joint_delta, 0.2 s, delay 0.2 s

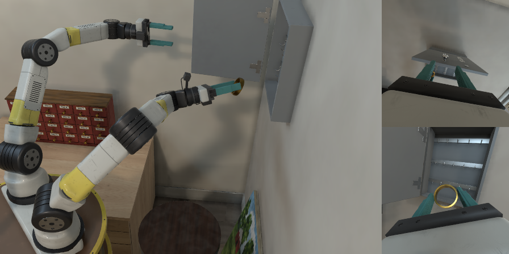R joints 31 35 57 102 31 -73 94, 806 -216 1321, 88 -44 17, -47 -79 40, 69. L joints 29 29 21 68 75 61 -8, 790 163 1394, 62 -79 0, 0 0 100, 60. Camera -103 -1005 1999, 53 60 -59, 77 -64 3

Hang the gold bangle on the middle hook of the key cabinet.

R416553473286490530426490 L500500500499500501500500
